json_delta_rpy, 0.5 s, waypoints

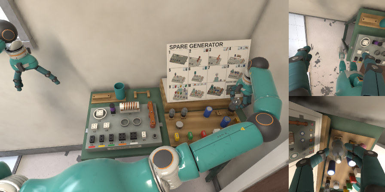R 387 -694 928, 0 0 -100, -99 -17 0, 35, tips 0 -25 144, 12 26 146, -12 28 146. L 507 215 1110, 0 0 -100, 0 -100 0, 126, tips 0 75 145, 12 -74 147, -12 -74 147. Base. Camera -87 -134 1621, 65 -11 -75, -18 -98 -1

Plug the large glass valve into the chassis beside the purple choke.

{"right": {"position": {"x": 20.8, "y": 143.4, "z": 67.8}, "grip": 0.16, "thumb": {"thumb_x": 0.0, "thumb_y": 31.5, "thumb_z": -13.9}, "index": {"index_x": 0.0, "index_y": -26.5, "index_z": -9.1}, "middle": {"middle_x": 0.0, "middle_y": -27.7, "middle_z": -9.5}}, "left": {"position": {"x": -0.1, "y": 0.2, "z": 0.0}}}
